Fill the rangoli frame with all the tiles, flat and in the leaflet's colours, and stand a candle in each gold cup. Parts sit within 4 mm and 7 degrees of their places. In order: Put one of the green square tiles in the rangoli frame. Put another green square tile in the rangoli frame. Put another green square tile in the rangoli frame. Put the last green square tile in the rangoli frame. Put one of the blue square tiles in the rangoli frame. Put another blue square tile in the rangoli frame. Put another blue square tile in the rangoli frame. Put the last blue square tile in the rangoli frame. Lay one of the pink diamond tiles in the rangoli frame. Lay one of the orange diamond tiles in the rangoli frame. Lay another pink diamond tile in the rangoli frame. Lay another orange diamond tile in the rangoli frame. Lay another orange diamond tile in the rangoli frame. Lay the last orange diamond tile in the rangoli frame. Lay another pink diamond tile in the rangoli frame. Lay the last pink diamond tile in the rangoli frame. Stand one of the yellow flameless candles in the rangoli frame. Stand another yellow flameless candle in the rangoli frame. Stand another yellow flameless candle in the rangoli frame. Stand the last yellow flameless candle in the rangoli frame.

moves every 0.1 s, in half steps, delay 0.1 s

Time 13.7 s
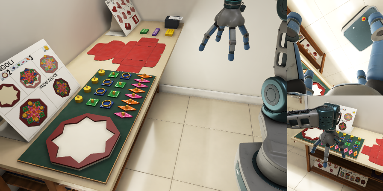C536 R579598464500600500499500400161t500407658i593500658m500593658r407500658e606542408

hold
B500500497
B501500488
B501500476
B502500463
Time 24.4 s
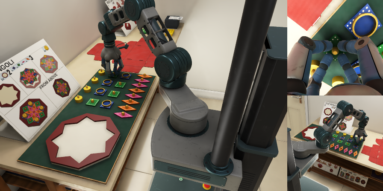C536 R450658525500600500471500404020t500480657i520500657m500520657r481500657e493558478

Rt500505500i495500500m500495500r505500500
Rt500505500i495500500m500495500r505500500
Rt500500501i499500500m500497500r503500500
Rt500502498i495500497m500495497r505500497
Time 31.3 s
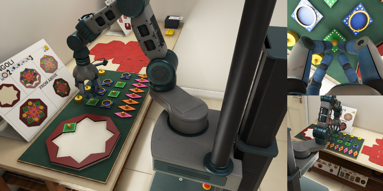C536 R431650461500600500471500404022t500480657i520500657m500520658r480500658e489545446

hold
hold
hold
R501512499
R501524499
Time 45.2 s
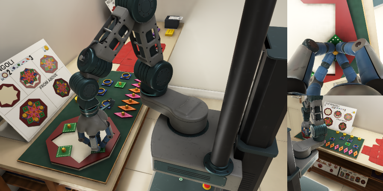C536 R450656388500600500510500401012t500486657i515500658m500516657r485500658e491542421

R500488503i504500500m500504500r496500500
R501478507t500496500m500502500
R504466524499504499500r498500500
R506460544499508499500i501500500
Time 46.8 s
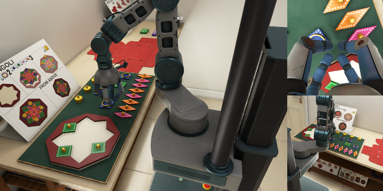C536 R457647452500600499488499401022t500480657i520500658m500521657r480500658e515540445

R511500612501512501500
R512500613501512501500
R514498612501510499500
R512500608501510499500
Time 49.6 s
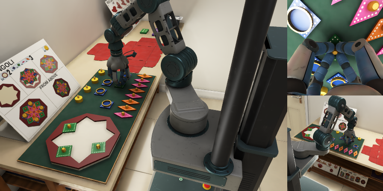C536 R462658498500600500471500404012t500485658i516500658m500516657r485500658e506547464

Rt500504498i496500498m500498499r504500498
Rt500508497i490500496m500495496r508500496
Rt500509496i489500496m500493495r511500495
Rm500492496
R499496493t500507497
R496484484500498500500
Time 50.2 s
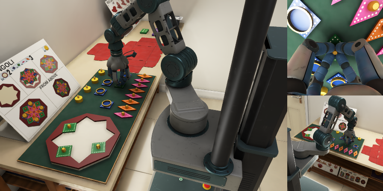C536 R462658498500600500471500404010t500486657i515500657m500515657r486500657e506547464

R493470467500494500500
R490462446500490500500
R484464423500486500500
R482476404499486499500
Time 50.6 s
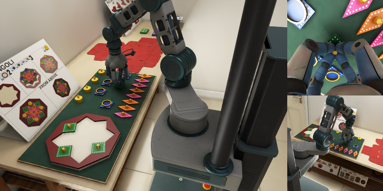C536 R460653491500600501475500403010t500486658i515500658m500515657r486500658e509544459

R479488392499486499500
R478496391499486499500
R479500389499486499500
R479500389499486499500
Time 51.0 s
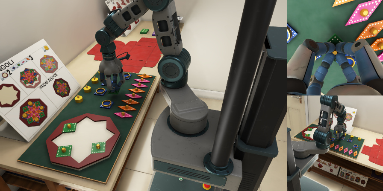C536 R456650467500600501487501401010t500486658i515500658m500515657r486500658e510541448

R476500389499486501500
R476500389499486501500
R479500389499486499500
R479500389499484499500
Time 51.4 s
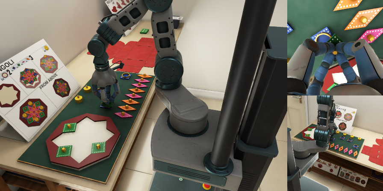C536 R451650443500600501497501400010t500486658i515500658m500515657r486500658e508540441

R481504399499486499500
R483510413499486501500
R487514435499488501500
R492516457500490500500
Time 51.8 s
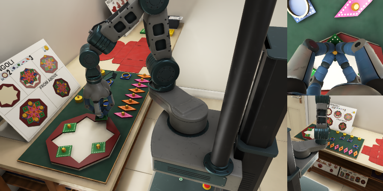C536 R448651425500600501506501400010t500486658i515500658m500515657r486500658e503540437

R495514477
hold
R500502497497500500500
hold
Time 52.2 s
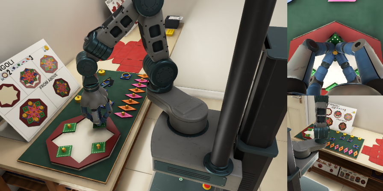C536 R447653419500600501510501401010t500486658i515500658m500515657r486500658e499541434

hold
R500504503
R500510503
R501512504i490499495r510499495
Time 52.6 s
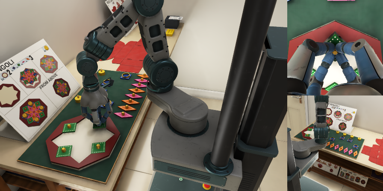C536 R447654419500600500510500401010t500486658i515500658m500515657r486500658e498541434

R503508506i490499495r510499495
R503504503i490499495r510499495
R501502501i490499496r510499496
Ri490499496r510499496
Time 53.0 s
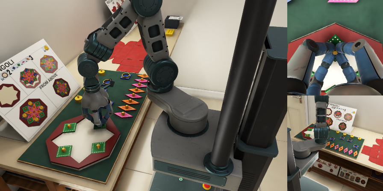C536 R447656420500600500510500401010t500486658i515500657m500515657r486500658e498541434

Ri490499495r510499495
Ri490499495r510499495
Rt500503499i495499498m500496498r505499498
Rt500499500i501500500m500501500r500500501
R499502501t500498500i502500500m500502500r498500500
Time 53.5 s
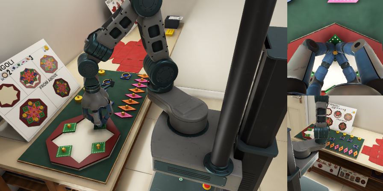C536 R447656420500600500510500401011t500485658i515500658m500515657r485500658e498541434

Rt500496500i504500500m500504500r496500500
R500496503500502500500t500490500i511500500m500510500r489500499
R501484504t500482500i519500499m500521500r480500499
R503470517500506500500i516500499m500515500r484500499
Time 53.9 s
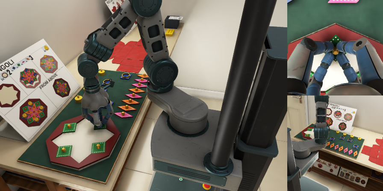C536 R447656420500600500510500400020t500480658i520500658m500520657r481500658e498541434

R502460537500514500500i509500499
R503464564500522500500i503500500r497500500
R504476588500526500500
R505488603500528500500
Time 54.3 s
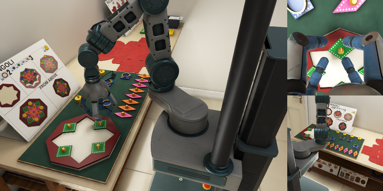C536 R448648430500600500498500400050t500465658i534500657m500534657r465500658e506540439

R508496609501528499500e512504533
R507502596501526499500
R504508576500524500500
R501512550501520501500
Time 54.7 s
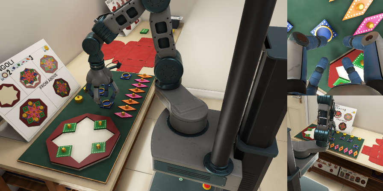C536 R449647451501600499478500402050t500465658i535500657m500534657r465500658e507541445

R502514526
R501512510501504501500
hold
hold
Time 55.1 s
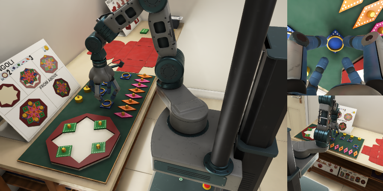C536 R449650456500600500471500404050t500465658i535500657m500534657r465500658e506541446

hold
hold
hold
R501512499
R501524499
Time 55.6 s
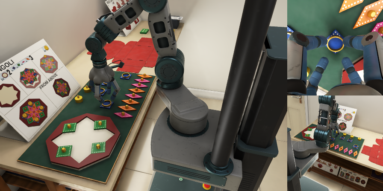C536 R449650456500600500471500404050t500465658i535500657m500534657r465500658e505541446

R500532500
R500532500
R501526499
R500518500
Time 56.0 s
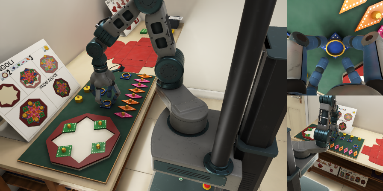C536 R449657456500600500471500404050t500465658i535500657m500534657r465500658e501543447

R500510500
hold
hold
hold
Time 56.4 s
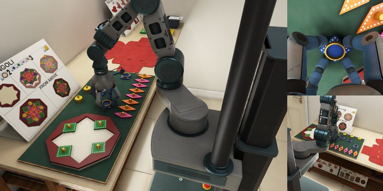C536 R449659456500600500471500404050t500465658i535500657m500534657r465500658e500543447

Rt500506500i495500500m500496500r506500500
hold
Rt500506500i495500500m500496500r506500500
Rt500506500i495500500m500496500r506500500
Rt500501500i499500500m500496500r501500500
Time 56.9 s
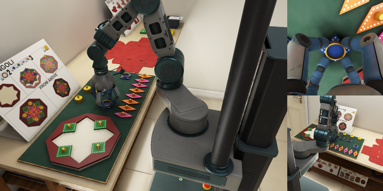C536 R449659456500600500471500404042t500471658i530500658m500531657r470500658e500543447

Rt500503498i496500498m500496499r505500498
Rt500507497i490500496m500491497r510500496
Rt500510495i485500494m500487494r515500493
R497494494500502500500t500510496m500486494
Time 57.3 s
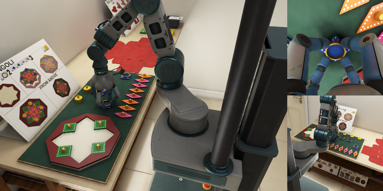C536 R449659456500600500471500404039t500472657i529500657m500530658r471500658e500543447

R496482484500504500500
R494468465500506500500
R490458443501510499500
R484460421501514499500
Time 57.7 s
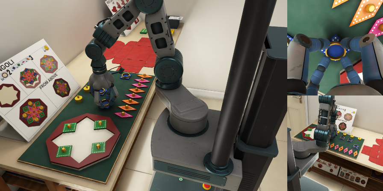C536 R448653449500600500467500406038t500473657i529500657m500529657r472500657e503541444

R482470401499514499500
R479484389499514499500
R478494385499514499500
R478498385500514500500
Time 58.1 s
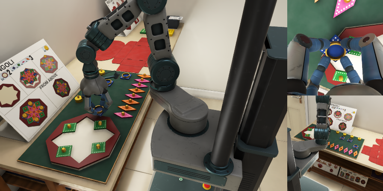C536 R444648427500600501457501410038t500473657i529500657m500529657r472500657e501540436

R479500386500514500500
R478500388499516501500
R476500386497516500500
R478500388497514500500
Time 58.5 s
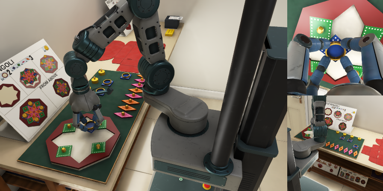C536 R439648403500600500447500415038t500473657i529500657m500529657r472500657e492541427

R479500395500514500500
R482506409500514500500
R488518430499512501500
R492526455499508501500
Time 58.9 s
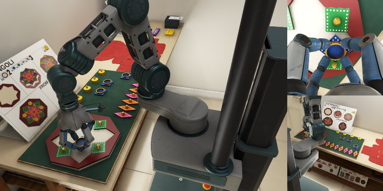C536 R436649385500600501439501421038t500473657i529500657m500529657r472500657e486542418

R495524477499504501500
R499516493
R500508500
hold
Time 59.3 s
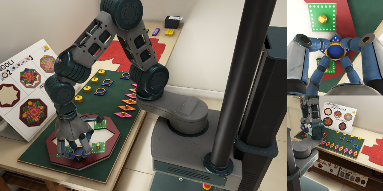C536 R435654380500600500437500422038t500473657i529500657m500529657r472500657e481544413

hold
hold
R501504501500502500500
R501510501
R501510499
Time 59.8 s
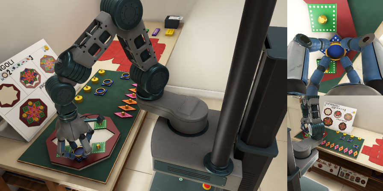C536 R435655380500600500436500423038t500473657i529500657m500529657r472500657e481544412

R501508496t500508497r513500495
R501504496
hold
hold
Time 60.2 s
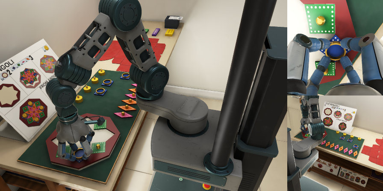C536 R435656380500600500436500423038t500473657i529500657m500529657r472500657e480544412

R500502500t500506498i489500496m500490496r510500496
Rt500502500i496500499m500496499r503500499
Rt500499500i501500500m500501500r499500500
R500498500t500497500i503500500m500503500r497500500
R500488503t500496500i505500500m500505500r496500500
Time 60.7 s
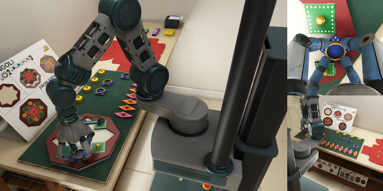C536 R435656380500600500436500423042t500471658i531500658m500531657r470500658e480544412

R500476508t500496500
R502464526500496500500t500497500m500501500r497500500
R503460544500494500500t500498500
R504468571500492500500m500499500
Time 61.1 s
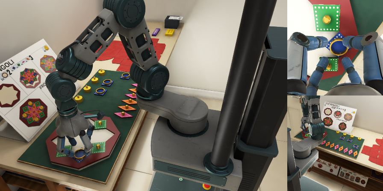C536 R435649385500600500438500421049t500467658i534500658m500534657r466500657e485542417

R507482591500490500500t500499500m500501500
R508492606501490499500m500501500
R508498612501490499500
R509500613500492500500
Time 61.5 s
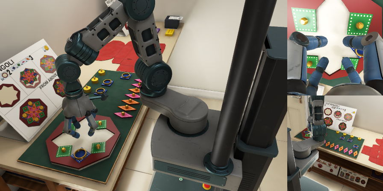C536 R437647403500600500443500418050t500466658i534500658m500535657r466500657e491541425

R509500613500492500500
R509500616501490499500e525502546
R508500615501490499500
R509500613500492500500
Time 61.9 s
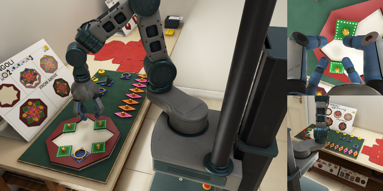C536 R439647430500600500450500413050t500466658i534500658m500535657r466500657e498541437

R508500612500492500500
R508500615501490501500
R508500615501490501500
R509500613503492500500
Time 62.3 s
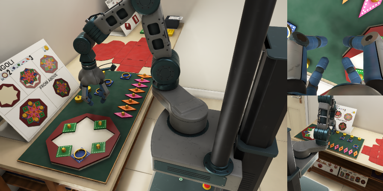C536 R440647451500600499456499410050t500466658i534500658m500535657r466500657e499542443

R509500613501492499500
R508500615500490500500
R508500615501490501500
R508500612501490501500
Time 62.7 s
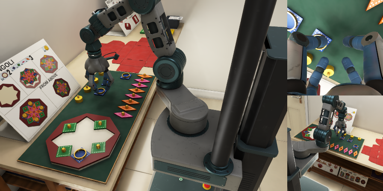C536 R442647475500600499462499408050t500466658i534500658m500535657r466500657e499544451

R508500609501492501500
R508504598503492500500
R507510579503492500500
R503514555501492501500
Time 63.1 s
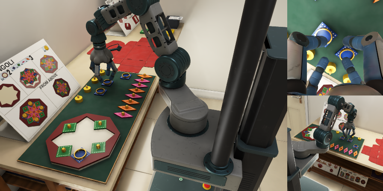C536 R443648497500600500468500405050t500466658i534500658m500535657r466500657e497548461

R502514534
R500510514
R499502504
hold
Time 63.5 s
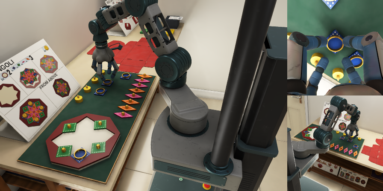C536 R444650504500600500471500404050t500466658i534500658m500535657r466500657e495551466

hold
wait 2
R501512499
R501524499
R500532500
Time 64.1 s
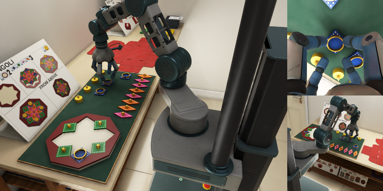C536 R444652503500600500471500404050t500466658i534500658m500535657r466500657e494551466

R499532499
R501528499
R500520500500498500500
R500510500
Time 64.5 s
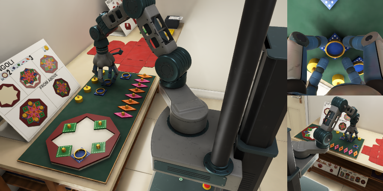C536 R444658503500600500471500404050t500466658i534500658m500535657r466500657e492553468

hold
hold
hold
Rt500505500i495500500m500495500r505500500
hold
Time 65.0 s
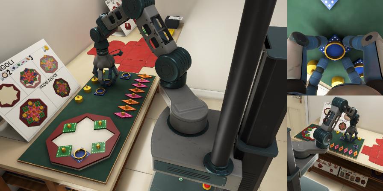C536 R444659503500600500472500404050t500466658i534500658m500535657r466500657e492553468

Rt500505500i495500500m500495500r505500500
Rt500505500i495500500m500495500r505500500
Rt500501500i499500500m500495500r501500500
Rt500503498i495500498m500495498r505500498
Rt500507497i489500496m500490496r510500496
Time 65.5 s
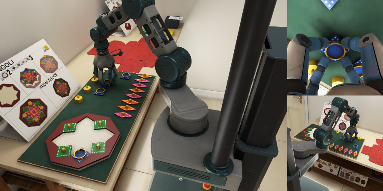C536 R444658503500600500472500404040t500471658i530500658m500530658r470500658e492553468

Rt500510496i485500494m500486494r515500494
R499498499
R497488491500502500500
R493476479500504500500
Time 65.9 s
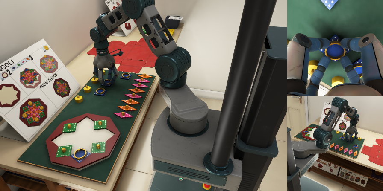C536 R444658503500600500471500404038t500472657i528500657m500529657r472500657e492553467

R487462457500506500500
R480456436501510499500
R472464416501510499500e506480455
R468476400499510499500
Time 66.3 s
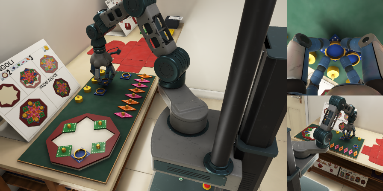C536 R440650493500600501466501406038t500472657i528500657m500529657r472500657e494548459

R466488396499510499500
R465496395499510499500
R464500393500510500500
R466500393499510501500
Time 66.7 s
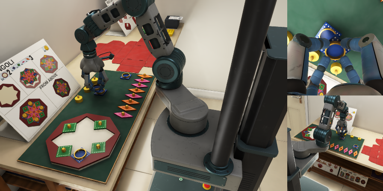C536 R434648474500600501460501408038t500472657i528500657m500529657r472500657e492546452

R466500393499510501500
R466500396499510499500
R464500396499510499500
R465500395500510500500
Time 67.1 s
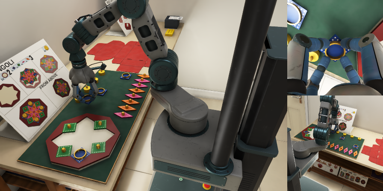C536 R427648451500600501453501412038t500472657i528500657m500529657r472500657e488545443

R466500393499510501500
R466498393499510501500
R465500395500510500500
R466500396500510500500
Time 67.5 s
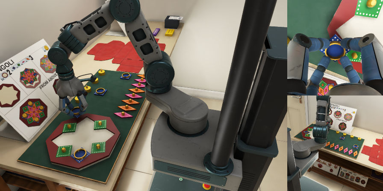C536 R419648426500600500445500416038t500472657i528500657m500529657r472500657e479546431

R468502400499510499500
R470502409499508501500
R476512426499508501500
R484520446499508501500e474516476
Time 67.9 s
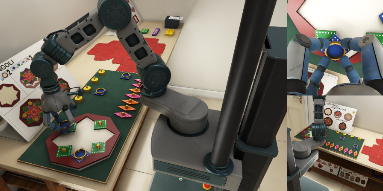C536 R413649406500600500440500420038t500472657i528500657m500529657r472500657e472548421

R489524472
R495522489500502500500
R499514496
hold
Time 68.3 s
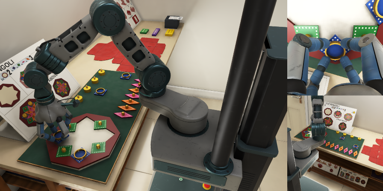C536 R411654400501600500437501422038t500472657i528500657m500529657r472500657e468550418

hold
hold
hold
R501504499
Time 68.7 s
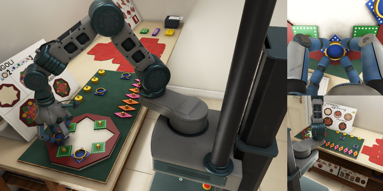C536 R411654400500600500437500422038t500472657i528500657m500529657r472500657e468550419

R501510499500502500500
R499510499
R496508501
R496504501
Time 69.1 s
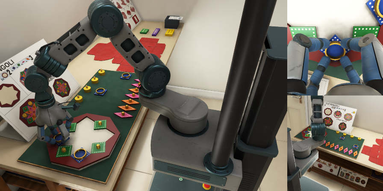C536 R410656400500600500437500423038t500472657i528500657m500529657r472500657e467551418

hold
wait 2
R500500500t500504498i493500497m500493497r507500497
R500502500t500499500i499500500m500499500r499500500
Rt500498500i502500500m500502500r498500500
